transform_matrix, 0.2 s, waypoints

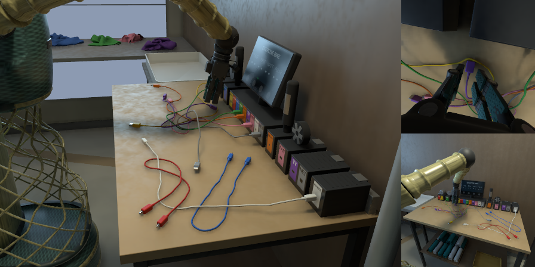R 791 -105 55, -22 0 -98, -1 -100 1, 28. Base. Camera 564 -1401 523, 13 89 -43, 99 -13 2
matrix: 0.976 -0.013 -0.217 0.791 -0.014 -1.000 -0.004 -0.105 -0.217 0.007 -0.976 0.055; gripper: 0.028
base: 0.000 0.000 0.000

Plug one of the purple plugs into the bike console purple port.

matrix: 0.959 0.066 -0.276 0.788 0.062 -0.998 -0.022 -0.106 -0.277 0.003 -0.961 0.036
